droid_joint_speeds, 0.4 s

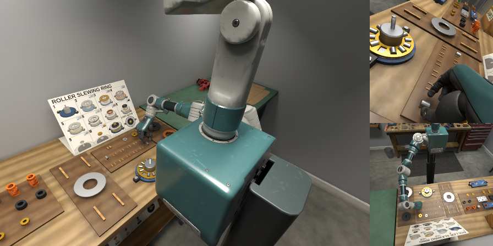R joints 56 33 -56 40 99 -89 -90, 567 -246 38, -21 1 -98, -1 100 1, 10, tips 15 29 125, 15 64 125, 7 43 74, -10 40 66, -21 39 60. Torso joints 820. Base. Camera -78 294 757, 49 -66 -57, -75 -65 11

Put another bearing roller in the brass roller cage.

[-0.01, -0.05, 0.00, -0.12, -0.02, 0.02, -0.08, 0.93, -0.001, 0.010, 0.001, 0.000, -0.008, 0.000, 0.000, 0.000, 0.000, 0.000, 0.000, 0.000, 0.000, 0.000, 0.000, 0.000, 0.000, 0.000, 0.000]
